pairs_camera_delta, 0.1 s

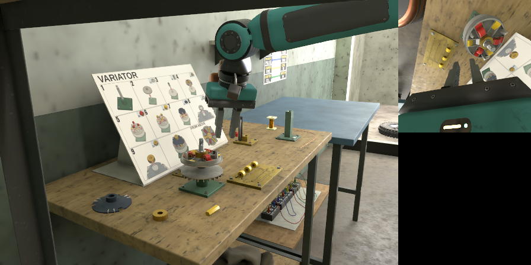R 64 0 802, -10 90 43, -98 -2 -19, 24. Camera 344, -2 -97 -26

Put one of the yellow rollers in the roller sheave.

position x=+13 y=+4 z=+4 rotation rx=+3.2 ry=-11.3 rz=-2.5
